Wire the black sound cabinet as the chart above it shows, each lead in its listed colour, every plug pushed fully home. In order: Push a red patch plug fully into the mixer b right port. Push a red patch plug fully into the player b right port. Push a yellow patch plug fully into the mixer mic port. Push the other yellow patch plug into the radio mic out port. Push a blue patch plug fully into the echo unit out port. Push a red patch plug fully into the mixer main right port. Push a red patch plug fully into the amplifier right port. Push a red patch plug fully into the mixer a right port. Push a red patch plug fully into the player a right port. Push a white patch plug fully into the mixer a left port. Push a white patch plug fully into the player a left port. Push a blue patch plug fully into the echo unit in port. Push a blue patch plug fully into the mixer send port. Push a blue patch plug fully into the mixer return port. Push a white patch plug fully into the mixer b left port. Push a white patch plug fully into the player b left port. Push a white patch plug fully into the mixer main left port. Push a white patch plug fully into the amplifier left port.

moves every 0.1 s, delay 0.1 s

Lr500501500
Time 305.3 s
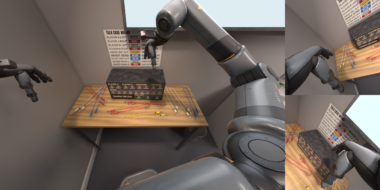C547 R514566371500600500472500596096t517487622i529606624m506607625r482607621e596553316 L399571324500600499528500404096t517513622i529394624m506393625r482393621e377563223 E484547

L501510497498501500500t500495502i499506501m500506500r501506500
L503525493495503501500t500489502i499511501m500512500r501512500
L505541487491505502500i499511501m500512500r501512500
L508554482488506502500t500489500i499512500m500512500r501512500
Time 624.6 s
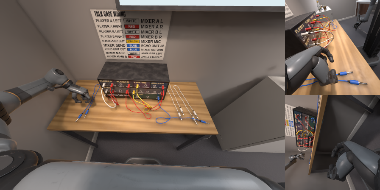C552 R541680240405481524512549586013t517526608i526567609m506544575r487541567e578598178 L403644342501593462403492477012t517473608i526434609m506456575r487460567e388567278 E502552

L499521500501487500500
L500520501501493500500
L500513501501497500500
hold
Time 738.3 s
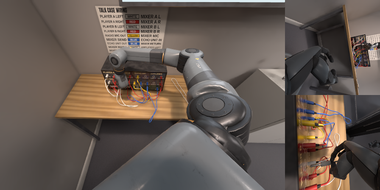C552 R464626369449579535553561441000t515536608i524550610m506545563r486543557e555562344 L471679219565480573558451435012t517474608i526434609m506456575r487460567e462596143 E465552

L501499508
L502498511500501500500
L502498516
L501498518500501500500
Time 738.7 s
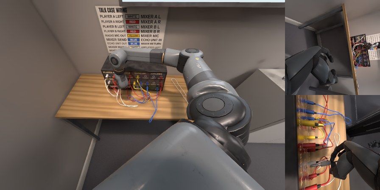C552 R464626369449579535553561441000t515536608i524550610m506545563r486543557e555562344 L471678223566480573558451435012t517474608i526434609m506456575r487460567e462597144 E465552

L502497521500502500500
L502496523
L502496526500502500500
L502496527
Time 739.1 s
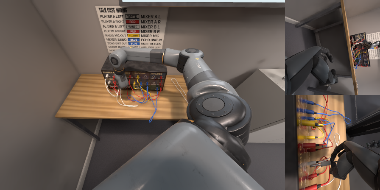C552 R464626369449579535553561441000t515536608i524550610m506545563r486543557e555562344 L472677232567480571556451433012t517474608i526434609m506456575r487460567e462598145 E465552

L501495528500502500500
L501495528500502500500
L500495529499503501500
L499494529
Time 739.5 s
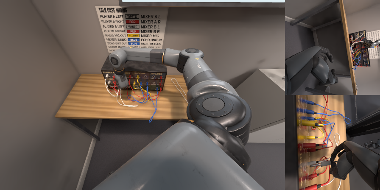C552 R464626369449579535553561441000t515536608i524550610m506545563r486543557e555562344 L473675245569480569554451431012t517474608i526434609m506456575r487460567e460601147 E465552

L498494528500502500500
L497494528500503500500
L495494527500503500500
L493494526500503500500e491507511
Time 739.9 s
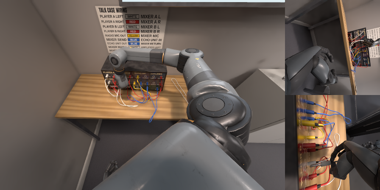C552 R464626369449579535553561441000t515536608i524550610m506545563r486543557e555562344 L471672258572480566551451429012t517474608i526434609m506456575r487460567e455606152 E465552

L491494524500503500500
L490493522499503500500
L488493521499503500500
L486493519500503500500
